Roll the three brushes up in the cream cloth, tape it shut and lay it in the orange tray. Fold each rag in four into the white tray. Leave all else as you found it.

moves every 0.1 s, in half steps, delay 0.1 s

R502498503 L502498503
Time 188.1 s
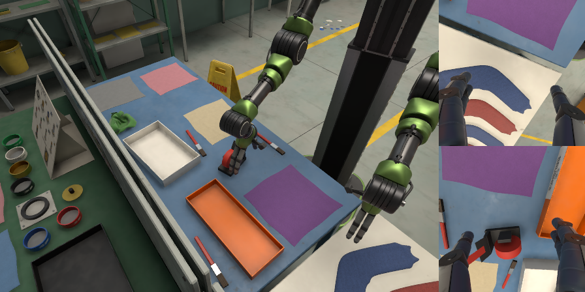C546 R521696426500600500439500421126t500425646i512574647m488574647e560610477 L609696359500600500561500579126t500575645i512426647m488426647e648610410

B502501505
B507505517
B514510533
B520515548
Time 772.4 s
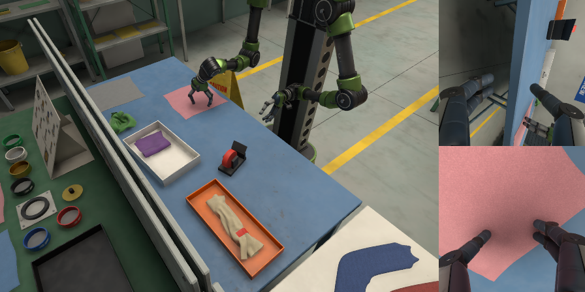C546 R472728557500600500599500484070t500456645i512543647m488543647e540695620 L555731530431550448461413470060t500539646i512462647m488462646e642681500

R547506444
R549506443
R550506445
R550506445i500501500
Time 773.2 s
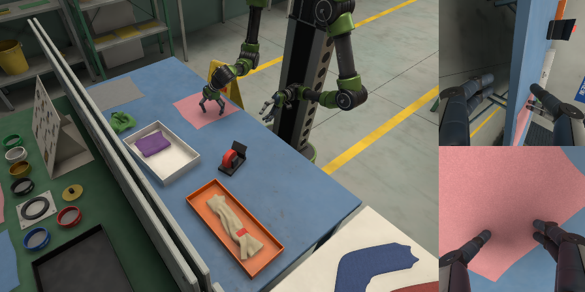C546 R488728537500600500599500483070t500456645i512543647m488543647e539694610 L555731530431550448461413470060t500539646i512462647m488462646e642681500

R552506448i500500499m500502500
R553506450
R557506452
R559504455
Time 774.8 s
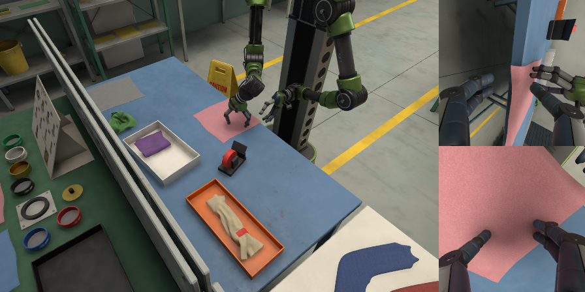C546 R519728514500600500598500482070t500456645i512543647m488543647e545689595 L555731530431550448461413470060t500539646i512462647m488462646e642681500

hold
R503506505
R506506506
R508506509
R508504509
R505500508
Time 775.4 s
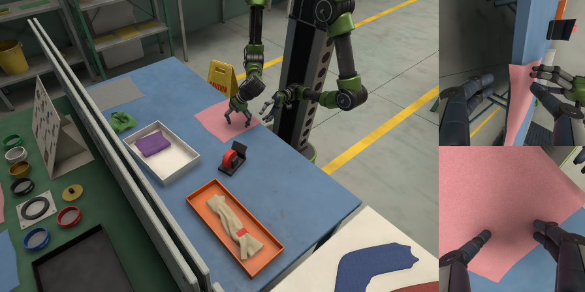C546 R520728514500600500598500482070t500456645i512543647m488543647e545689595 L555731530431550448461413470060t500539646i512462647m488462646e642681500

R504494507
R502482506m500502500
R500472504i500499500m500501500
R500464507m500499499
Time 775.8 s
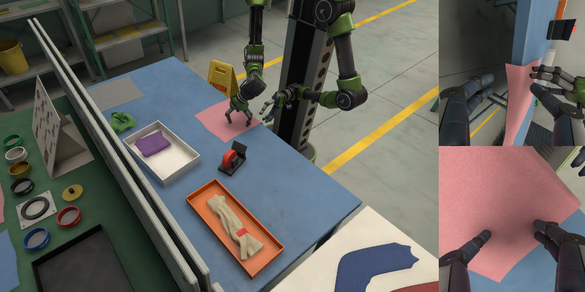C546 R520727515500600500598500482071t500456645i512543647m488545647e545690596 L555731530431550448461413470060t500539646i512462647m488462646e642681500

R499466510m500498499
R499476510
Rm500499500
hold
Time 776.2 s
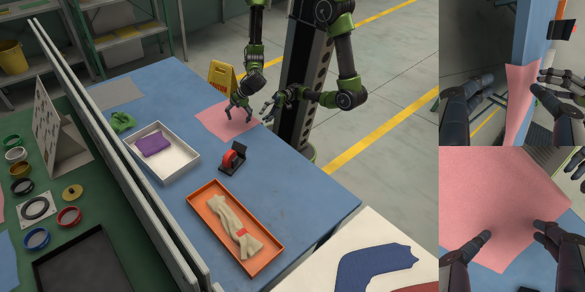C546 R520722516499600500598501482070t500456645i512543647m488544646e545689595 L555731530431550448461413470060t500539646i512462647m488462646e642681500

R501498502
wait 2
R499496506499496503500
R498494511499494506500t500501500i500499500m500499500
R497488521499488510500
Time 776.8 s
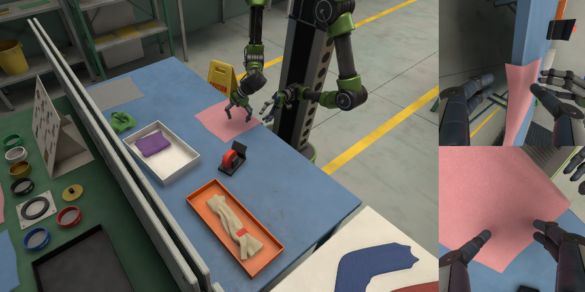C546 R520721516499600500598501483070t500456645i512543647m488543646e545689595 L555731530431550448461413470060t500539646i512462647m488462647e642681500

R495484529500482514500
R493478538500476519500m500499500 L499500503
R490476544499472522500
R492476548501470523500t500505500i500497500m500496500
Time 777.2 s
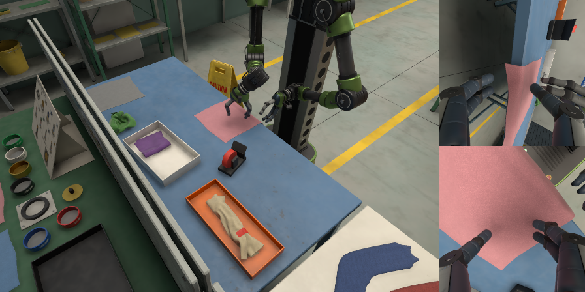C546 R519719520492600500599508491068t500457645i512542647m488543647e546691601 L554731530431550448460413470060t500539646i512462647m488462646e642681500

R494478551500470526500t500501500i500499500m500499500
R498482553498472527500t500506500i500496500m500496500 L499498503
R500486557497472528500t500499500i500499500m500499500
R502490560494474528500 L499498503
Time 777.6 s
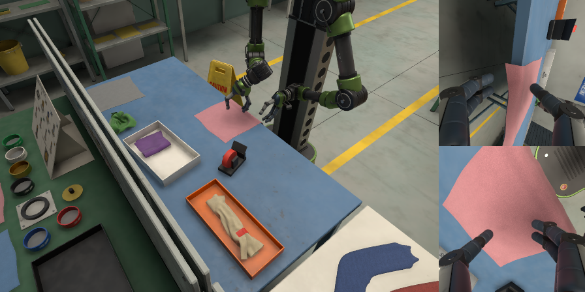C546 R517715529476597496596525511062t500460646i512540647m488540647e548695612 L554731530431550448460413470060t500539646i512462647m488462646e642681500

R505494563492474529500t500498500 L498500501
R508496566490476530500
R509498567491476531500
R511500569491476531500
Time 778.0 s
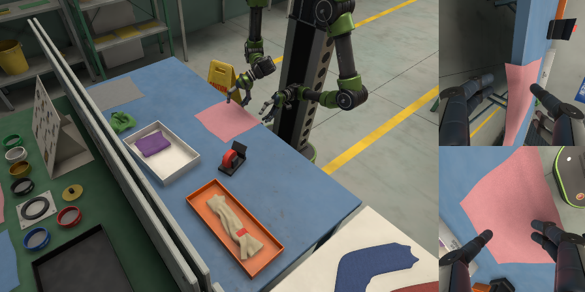C546 R518714539461591487588541523063t500459646i512540647m488540647e548696630 L554731530431550448460413470060t500539646i512462647m488462646e643682500

R509502567490476530500t500501500i500499500m500499500 L500498500
R511504566490476530500
R511506566489476531500 L499498498
R511514566489478531500
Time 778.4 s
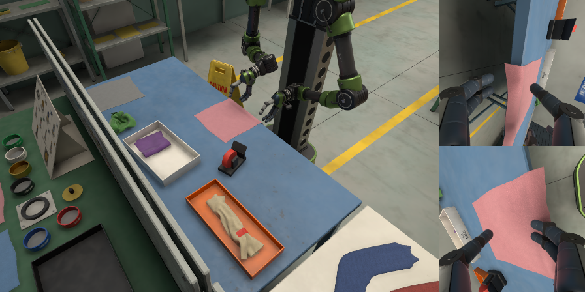C546 R519714550448582475575558532062t500460646i512539647m488539647e544694650 L554731530431550448461413470060t500539646i512462647m488462647e643681500

R510520565488478529500t500501500i500499500 L497500499
R511532562485480528500 L497500499
R511540559485480528500
R508550554484484527500m500499500 L499500498
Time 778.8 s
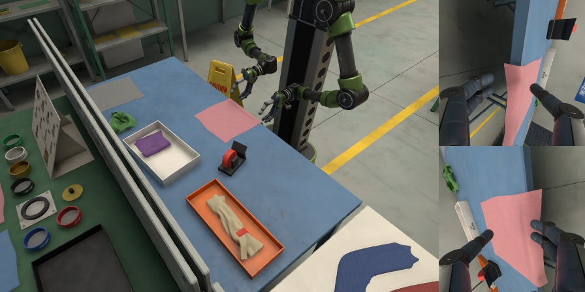C546 R521717561438569462559572535061t500460646i512539647m488539647e535688667 L554731530431550448460413470060t500539646i512462647m488462646e644681501

R507554548486486526500 L498500497
R503556538486488523500 L497500495
R502552529488492519500
R500542519491494513500 L497500499
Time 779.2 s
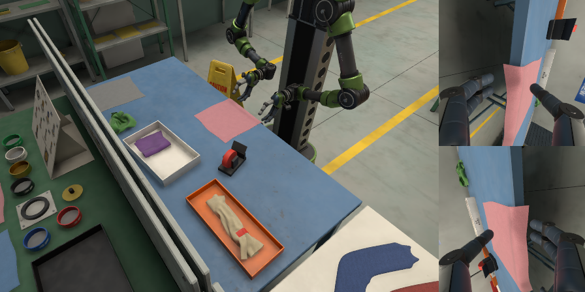C546 R522726568433555451545583533061t500460646i512538647m488538647e523684671 L553731529431550448460413470060t500539646i512462647m488462646e645681501

R500530512495498508500
R500518507498498504500
L500498500
R500502500500500500500
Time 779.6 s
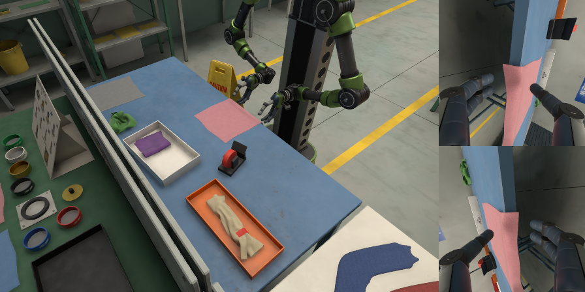C546 R521731570431550448540586530061t500460646i512538647m488538647e521684669 L553731529431550448460413470060t500539646i512462647m488462646e646681502

R500498500
hold
hold
hold
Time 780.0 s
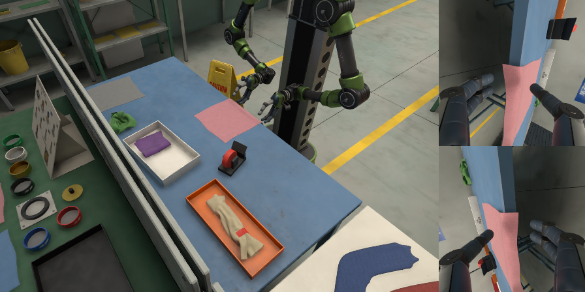C546 R521731570431550448540586530061t500460646i512538647m488538647e521684669 L553731529431550448460413470060t500539646i512462647m488462646e646681502

L500500500
R500502500
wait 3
R499502498 L497502499
R496504498 L496506498
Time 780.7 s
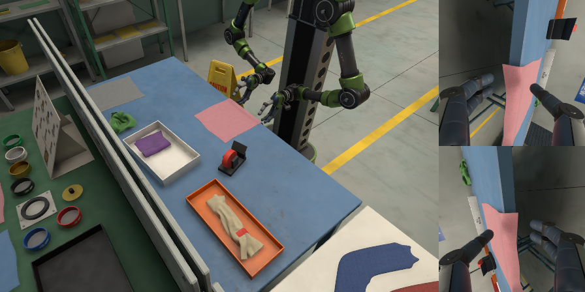C546 R521731570431550448540586531061t500460646i512538647m488538647e521684669 L553731529431550448460413470060t500539646i512462647m488462646e646681502

R491510494 L493510493
R487514491 L488514489501500497500
R484516486 L483516485
R480516484 L479516482
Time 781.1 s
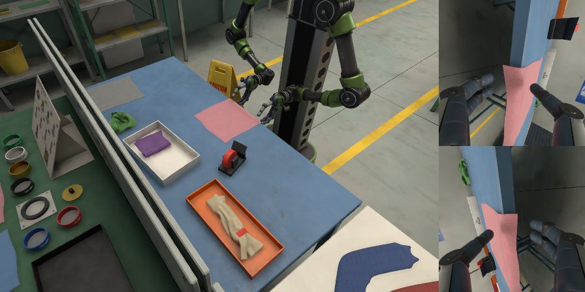C546 R520733569431550448540586530061t500460646i512538647m488538647e523684670 L551733528431550448460413470060t500539646i512462647m488462646e648682505

R478510481 L477512479
R475506483 L474506478
R475504483 L474502478
R476500484 L474500481
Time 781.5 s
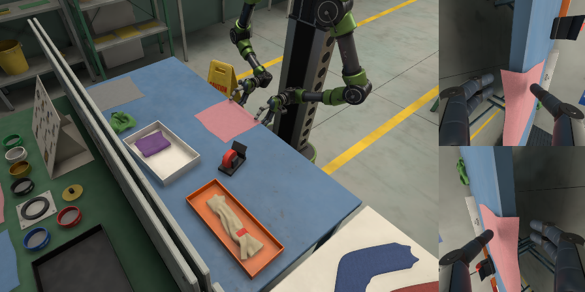C546 R516735566431550448540586530061t500460646i512538647m488538647e530685672 L547735524431551448459414470060t500539646i512462647m488462646e654682513

R484498489t500505500i500496500m500496500 L481498486t500495499i500504500m500504500
R491494494t500503500i500497500m500497500 L489496493t500497500m500503500
R499494498t500504500 L499494498t500497500i500503500
R504494502t500509498i500493499m500493499 L505494504t500492499i500507499m500507499
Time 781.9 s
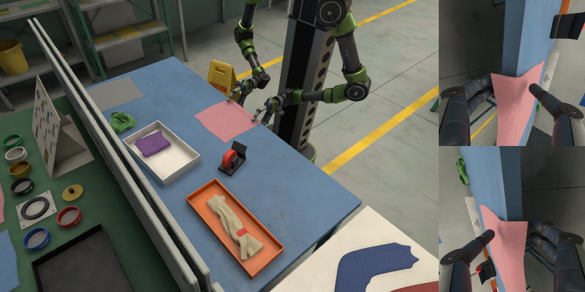C546 R513735564431550448540586531056t500463646i512536647m488536647e535685673 L544735521431551448459414470055t500537645i512464647m488464647e657683520

R509496506t500501500i500499500m500499500 L509494506t500499500i500501500m500501500
R510496508t500506499i500495499m500495499 L510494508t500494499i500505499m500505499
R510496508t500502501i500497501m500498501 L509494506t500498500i500503500m500502500
R509494506500502500500t500503500i500498500m500498500 L509494506t500497500i500502500
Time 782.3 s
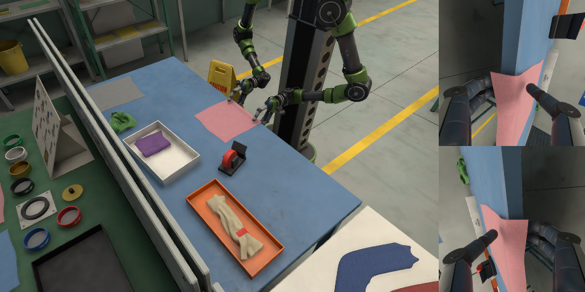C546 R514734565431550448540586530048t500467645i512533646m488533646e533685673 L545734522431551448459414470048t500533645i512468646m488468646e657683518

R509494506t500508498i500494499m500494499 L508494505t500492499i500506500m500506500
R508494505t500504500i500495500m500495500 L508496505t500496501i500504501m500504501
R505496504t500504500 L507496503t500496501i500504501m500504501
R504496502t500502502i500496501m500497501 L505496504t500497501i500504501m500504501
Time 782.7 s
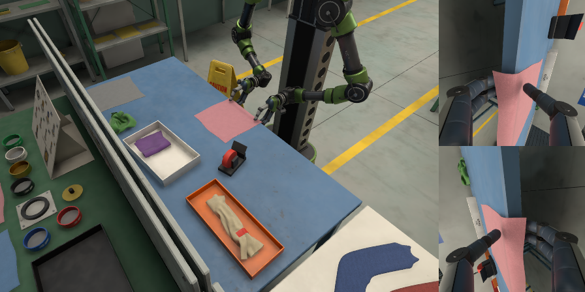C546 R515733566431550448540586530038t500473644i512529646m488529646e531685672 L546733523431551448459414470038t500527645i512472646m488472646e656682515

R504496502t500503501i500496500m500496500 L505496504t500496500i500506500m500505500
R504494502t500504500i500495500m500495500 L504496502t500494500i500506500m500506500
R504494502t500505500i500495500m500495500 L504496502i500506500m500506500
R504496502t500505500i500495500m500495500 L502494503t500496499i500504499m500503499
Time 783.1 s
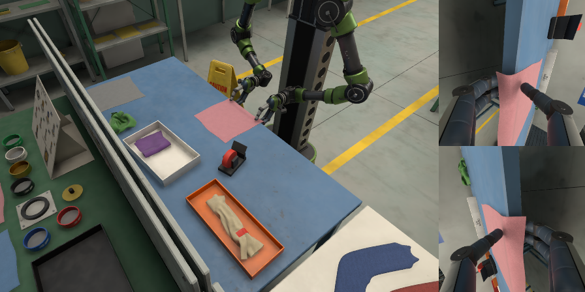C546 R516732566431550448540586530029t500477646i512523647m488524647e530685672 L547733524431551448459414470028t500522646i512478647m488477647e656682513

R504496502t500505500i500495500m500495500 L502494503t500491497i500508498m500507498
R502496503t500505500i500495500m500495500 L502494503t500495500i500506500m500505500
R502496503t500504500i500495500m500495500 L504496502
R502496503t500505500i500495500m500495500 L504496502t500499502i500504501m500503501
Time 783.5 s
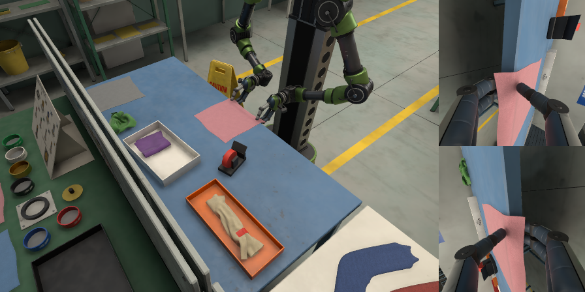C546 R516732566431550448540586530019t500482645i512518647m488519647e529685672 L547732524431551448460414470016t500516644i512484646m488483646e655682512

R504496502t500504500i500495500m500495500 L504496502t500497501m500505500
R504494502t500505500i500495500m500495500 L504496502t500497499i500503499m500503499
R504496502t500505500i500495500m500495500 L504496502t500491496i500508497m500507497
R504496502t500505500i500495500m500495500 Lt500495500i500506500m500505500
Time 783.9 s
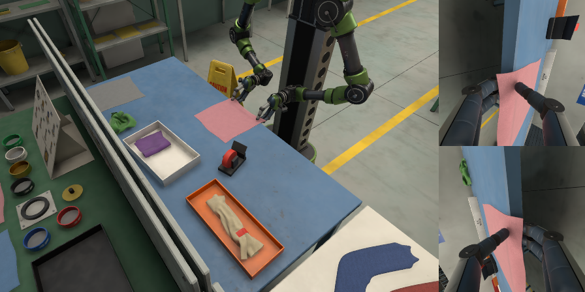C546 R517731567431550448540586530007t500488645i512512647m488513647e528684672 L548731524431551448459414470007t500513646i512489647m488488646e655681511

Rt500505500i500495500m500495500 L501498502t500497501m500503501
Rt500505500i500495500m500495500 Li500503501m500502502
Rt500505500i500494500m500494500 Lt500495500i500506499m500504500
Rt500506499i500494499m500493499 Li500507499m500505500
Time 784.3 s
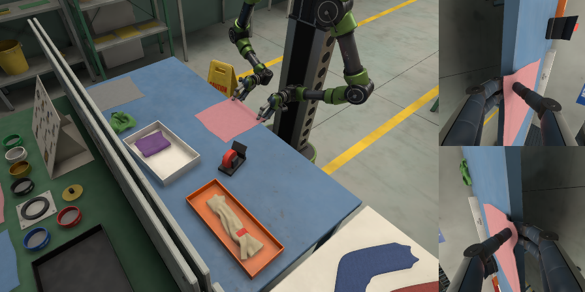C546 R517731567431550448540586530000t500492646i512507647m488509647e527684672 L548731525431551448460414470000t500509646i512492648m488492647e655681511

Rt500502499i500493499m500492499 Lt500499500i500507499m500506500
Rt500509496i500494497m500493497 L501500502t500499499m500506500
Rt500515493i500489495m500488494 Lt500493497i500507497m500504498
Rt500522489i500485492m500484492 Lt500486494i500511495m500508496
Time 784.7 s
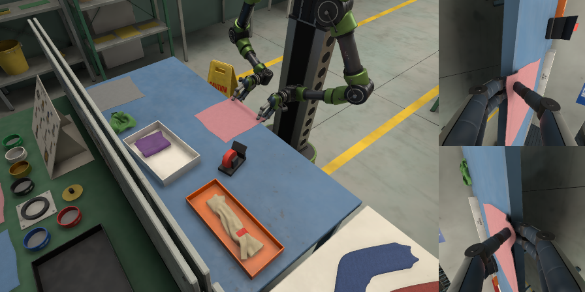C546 R517731567431550448540586530000t500491647i512505648m488507649e527684672 L548731525431550448460414470000t500510647i512494649m488495648e655681511

Rt500522489i500484492m500483492 Lt500479490i500515492m500512493
Lt500479489i500516491m500513493
hold
hold
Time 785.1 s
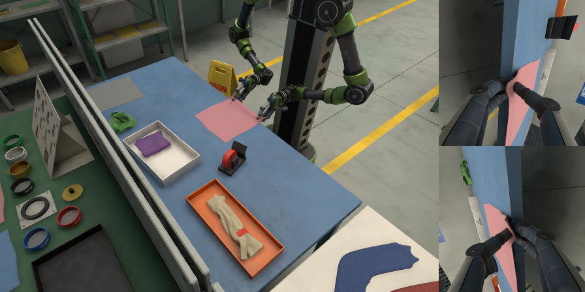C546 R517730567431550448540586530000t500494646i512504647m488506648e527684672 L548730525431550448460414470000t500508646i512496647m488496647e654681510

Lt500480490
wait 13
R500496500 L501498497502500499500
R497490499502500496500 L498492497504500495500
R493480497506500491500 L496484493506500491500
R491472494509502487500 L493474493509498487500
R486464490513502483500t500517491i500486493m500486493 L488466489513498483500t500485493i500513494m500511495
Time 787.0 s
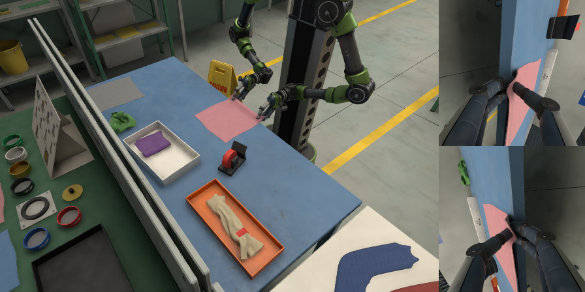C546 R517729567432553449543585532000t500495646i512505647m488506648e528684673 L548729525433554449457416468000t500507646i512496647m488495647e656681511

R483462487515502479500 L484462486515498479500
R478462483517500475500t500518490i500485493m500485492 L480462484518498477500t500484492i500513494
R475462483517500475500t500519490m500484492 L477462482518498477500t500483492i500514494m500512494
R473462479517500475500 L473464479520500476500t500482491i500514493m500513494
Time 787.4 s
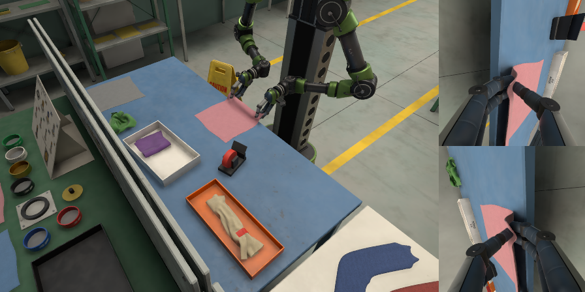C546 R514723564439566456553575539000t500495646i512504647m488506647e535683677 L545723522441566454447425459000t500508646i512496647m488495647e663680518

R469464477517502475500 L470464479520500476500t500481491i500515493
R468466475519502474500 L469464477520500476500t500481490m500514493
R465468475519500474500 L468466475519500474500
R464470473518500472500 L467470474519500474500
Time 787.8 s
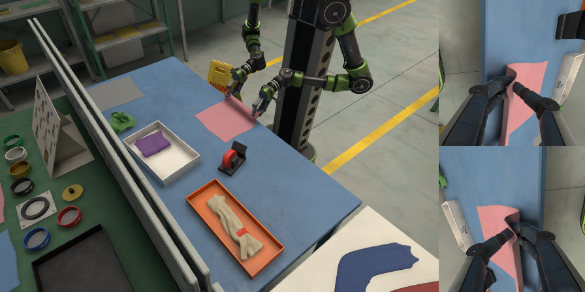C546 R509718561450579465564561546000t500495646i512504647m488506647e547685676 L540718519452579462438439451000t500507646i512496647m488495647e664682533

R464472473516500473500 L465472475520500476500
R464476473516500473500 L465476475520500476500
R465478475519500474500 L466480476520500476500
R465482475519500474500 L468484475521500473500
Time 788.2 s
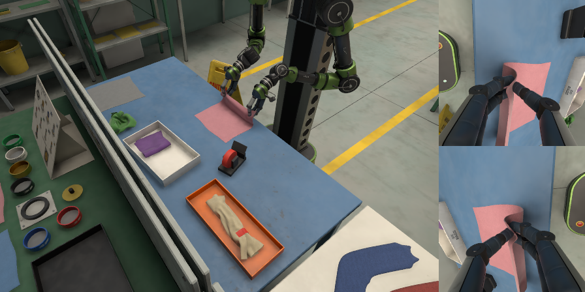C546 R504714556464589474573545552000t500495646i512504647m488506647e555690664 L535714515465589472430455444000t500507646i512496647m488495647e653688544

R465486475519500474500 L469486477521500473500
R466488476519500474500 L468488475521500473500
R466490476519500474500 L469488477519500474500
R468490475518500472500 L468490475519500474500
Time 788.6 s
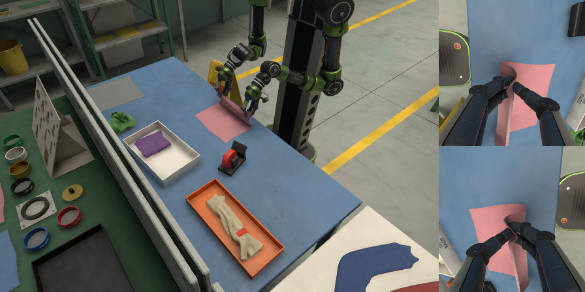C546 R498712552478596484579527556000t500495646i512504647m488506647e555695647 L530712511480597484424474440000t500507646i512496647m488495647e635694546

R467492474518500472500 L469494477519500474500
R465496475519500474500 L468498475522500474500
R465500475521502473500 L468500475522498474500
R465504475521502473500 L468502475522498474500
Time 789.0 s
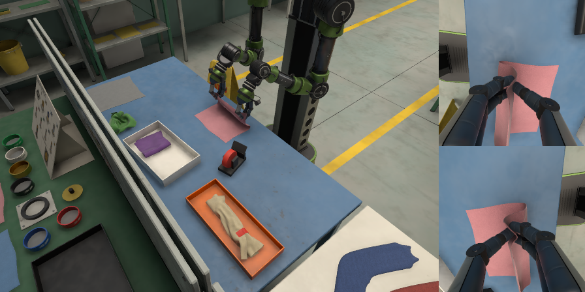C546 R492711548494600495581508558000t500495646i512504647m488506647e548696630 L524712507495600496422493438000t500507646i512496647m488495647e617696543

R465506475518502472500 L468506475519500474500
R465508475518500472500 L468508475519500474500
R463512476517500475500 L465512475519500474500
R462514474517500475500 L465514475520498476500
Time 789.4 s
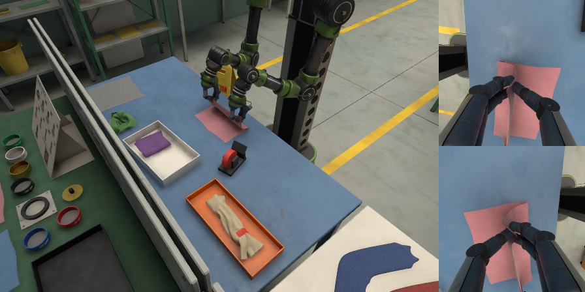C546 R487713544509599506582490557000t500495646i512504647m488506647e539695616 L520713503508599507422511438000t500507646i512496647m488495647e601695537

R462518474517502475500 L467518474520498476500
R462522474517502475500 L467522474518498477500
R464526473517502475500 L467526474518500477500
R465530475516502476500 L467530474517500478500
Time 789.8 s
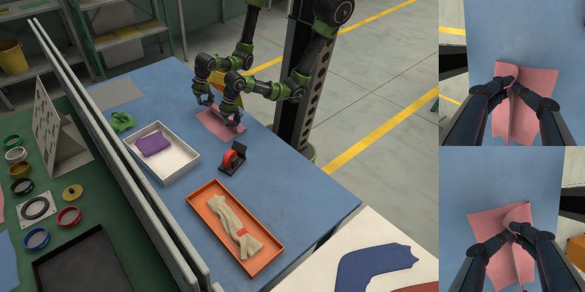C546 R481716540524596516579471554000t500495646i512504647m488506647e529691604 L514716499523596519426530440000t500507646i512496647m488495647e587692531

R465534475515502479500 L468534475516498480500
R469534477513500483500 L472534478514498484500
R472530482509500485500 L477530482510498486500
R480522487505500490500 L483522487508500490500
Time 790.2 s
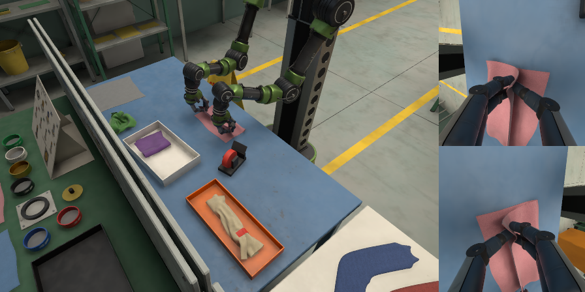C546 R475722535537590525574456550000t500495646i512504647m488506647e520685596 L508722495534590528431545443000t500507646i512496647m488496647e577687525

R487514491503502493500 L489514490506500494500
hold
hold
R501500502
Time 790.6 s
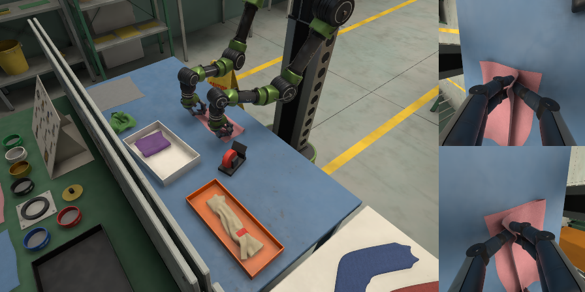C546 R473725533542587527572450548000t500495646i512504647m488506647e517682592 L506725493539586532433550445000t500507646i512496647m488496647e573684522

L501500502
hold
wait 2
R497498499 L499498498
R493498497m500485493 L498498497m500513494
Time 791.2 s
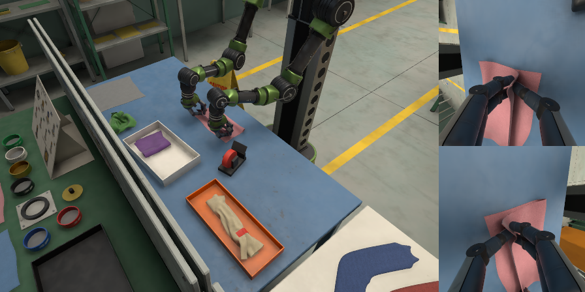C546 R473725533542587527572450548000t500495646i512504647m488506647e517682592 L506725493538586532433550445000t500507646i512496647m488496647e573684522

R492496495t500513493i500491495m500490495 L495498496t500487493i500510495m500509495
R492496495t500504497i500497498m500496498 L496496498t500495497i500502498m500502498
R496496498t500491499i500510499m500508499 L499496498t500507500i500490500m500491500
Rt500497500i500504500m500502500 Lt500503500i500495500m500496501
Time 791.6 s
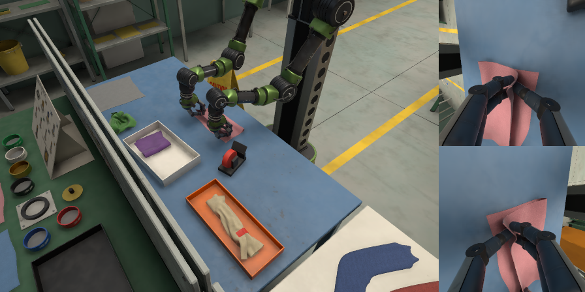C546 R471725532542587527572450548000t500494646i512505647m488506647e516681591 L505725492538587532433550445000t500508645i512495647m488495646e572683521

R500494500t500488500i500512500m500511499 L502494499t500512500i500486499m500487500
R500494500t500495500i500505500m500505500 L500494500t500504500i500495500m500495500
R499492498t500489500i500511500m500511500 L497492499t500509500i500490500m500490500
R497492499t500497500i500503500m500503500 L496492498t500503500i500497500m500496500
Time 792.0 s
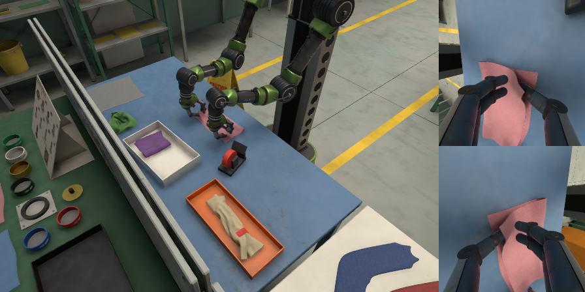C546 R471724532541587527572450548012t500485645i512514646m488514646e515681591 L505724492538587532433550445014t500516645i512485646m488485646e571683521

R495492496t500492500i500509500m500509500 L493492497t500508500i500492500m500492500
R490490492t500496500i500504500m500504500 L490490495t500503500i500497500m500497500
R485488488t500492500i500508500m500508500 L483488492t500507500i500493500m500493500
R479484485 L478484488i500495500
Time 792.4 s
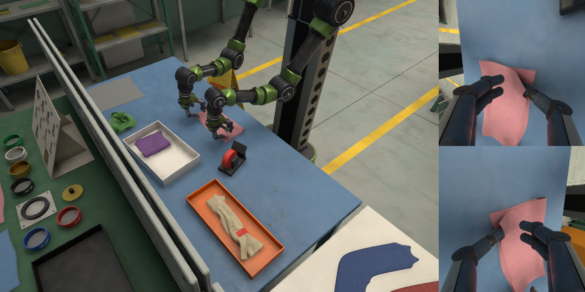C546 R470723531541587527572450548027t500477646i512521646m488521646e514680590 L503723491538586532433550445027t500523646i512479647m488479647e570682521

R475480483 L473480484
R474474481 L472474485
R478466483 L474464488
R483460487 L479460492
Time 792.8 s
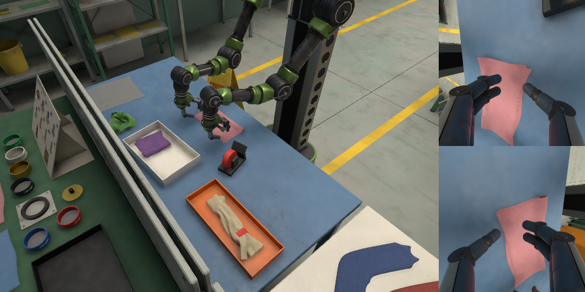C546 R465719527542587527572450548036t500473646i512526646m488526646e511676586 L498720488539586532433550445036t500527646i512474647m488474647e566679518

R491468494 L488468496
hold
R500494500
hold
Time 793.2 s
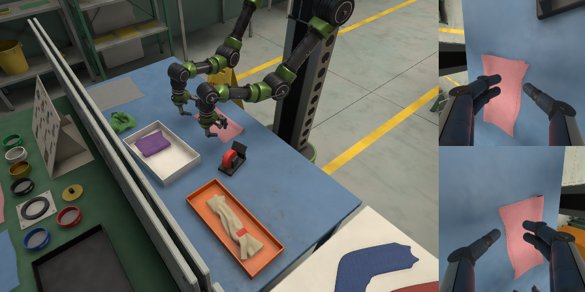C546 R463715526542587527572450548036t500473646i512526646m488526646e509674584 L496715487538586532433550445036t500527646i512474647m488474647e562676517

hold
hold
R504496502499502503500i500501500m500501500 L505496504498500501500
R507494503498504504500t500497500i500503500m500503500 L509494506495500503500i500499500
R509492504495508508500 L518488510493500507500
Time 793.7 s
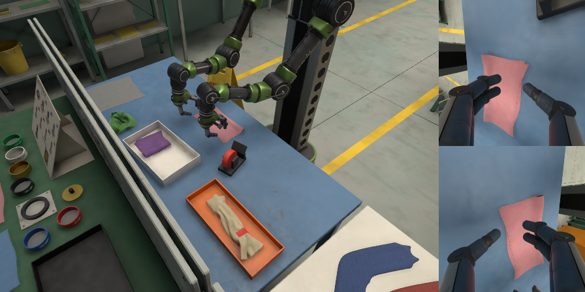C546 R463715526541587527572451548036t500473646i512526646m488526646e508674584 L496715487538587532433550445036t500527646i512474647m488474647e562676517

R513492506496514512500t500496500i500504500m500504500 L526482514490500514500t500501500m500499500
R516490506494518516500t500497500i500504500m500504500 L533478519487498517500
R519486507493520519500t500496500i500504500m500504500 L537474521484498520500i500499500
R520486506491522520500t500496500i500505500m500505500 L541474524482500521500t500501500m500499500
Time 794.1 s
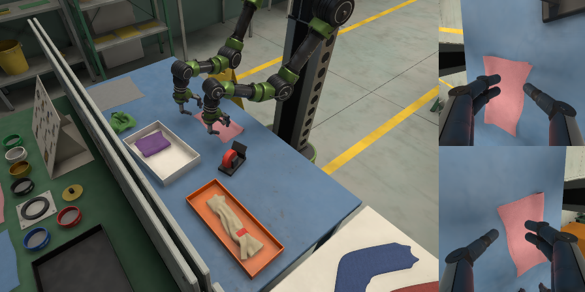C546 R465714526537590522579457544044t500469646i512530646m488530647e512677587 L499713489532591527430542442037t500528646i512473647m488474647e568681520

R520486506491524520500t500496500 L543472523482500521500t500501500i500499500m500499500
R522490505493524519500t500495500i500505500m500505500 L544476524482500521500
R522492505493524519500 L541478524482500521500t500501500i500499500m500499500
R524496504495524518500t500494500i500506500m500506500 L542484525482500521500m500499500
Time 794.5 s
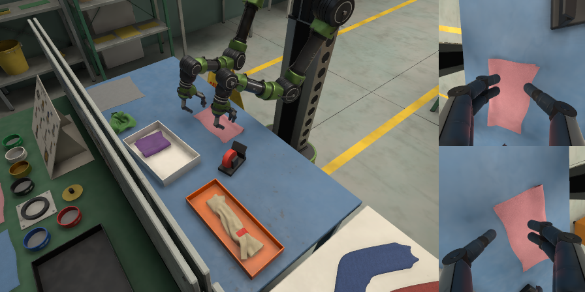C546 R468712527529595513588468535053t500464646i512535646m488534647e517682591 L506708493520596517426527438039t500529646i512473647m488473647e579688526

R526498500496526519500t500496500i500504500m500504500 L542486525482500521500t500501500i500499500m500498500
R528502499497528518500t500494500i500506500m500506500 L542492525482500521500t500501500i500499500m500499500
R530504495499530517500t500496500i500504500m500504500 L541494528482500521500t500501500i500499500m500499500
R530508495499530517500t500494500i500506500m500506500 L543498527482500521500t500501500i500499500m500499500
